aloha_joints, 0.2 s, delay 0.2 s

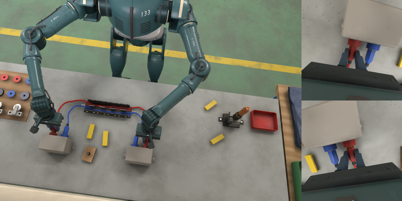R joints 90 39 -100 63 -92 70 -154, 629 -310 871, 23 -1 -97, 0 -100 1, 20. L joints 88 22 -96 64 -98 73 -137, 629 146 871, 25 0 -97, -1 -100 0, 20. Torso joints 341. Base. Camera 842 140 1919, -38 0 -93, -13 99 5
[1.541, 0.392, -1.676, 1.120, -1.715, 1.273, -2.394, 0.18, 1.576, 0.684, -1.742, 1.107, -1.606, 1.217, -2.695, 0.18, 0.341, 0.000, 0.000, 0.000]

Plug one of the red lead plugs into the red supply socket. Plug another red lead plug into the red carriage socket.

[1.538, 0.388, -1.675, 1.106, -1.725, 1.254, -2.397, 0.00, 1.572, 0.675, -1.738, 1.089, -1.612, 1.200, -2.698, 0.00, 0.341, 0.000, 0.000, 0.000]
